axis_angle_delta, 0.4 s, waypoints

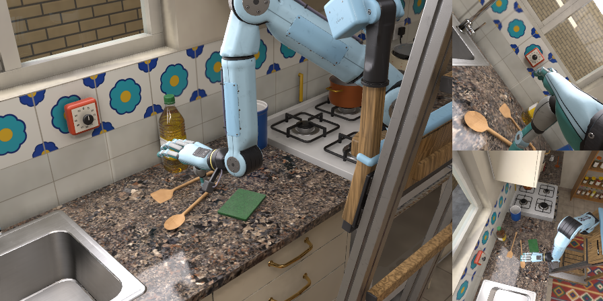R 604 300 187, 60 -7 -80, 76 36 54, 96, tips 15 -36 108, 21 130 107, 4 130 109, -12 128 107, -30 122 87. Camera -434 1013 915, 68 -57 -47, -66 -75 -4

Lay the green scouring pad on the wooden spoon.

position: -0.4 -3.2 -2.2; rotation: 0.13 0.99 0.00 6.5; thumb: 0.0 1.4 1.1; index: 0.0 -1.3 1.1; middle: 0.0 -1.4 1.2; ring: -0.1 -1.2 1.0; little: 0.2 -1.1 1.0
